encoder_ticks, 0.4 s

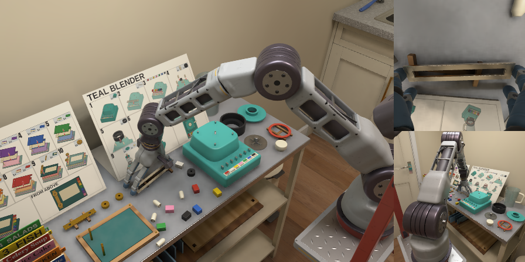R joints -35 46 83 -6 44 -58, 878 381 12, 15 2 -99, -13 99 0, 126, tips 18 -86 139, 18 85 139, -18 81 142, -18 -81 142. Torso joints 314. Base. Camera 139 881 924, 56 -54 -63, -68 -73 2
1645,2567,2991,1978,2549,1386,126,18,-86,139,18,85,139,-18,81,142,-18,-81,142,314,0,0,2048

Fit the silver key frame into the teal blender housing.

1645,2559,2989,1979,2559,1385,126,18,-81,142,18,79,142,-18,79,143,-18,-78,143,314,0,0,2048
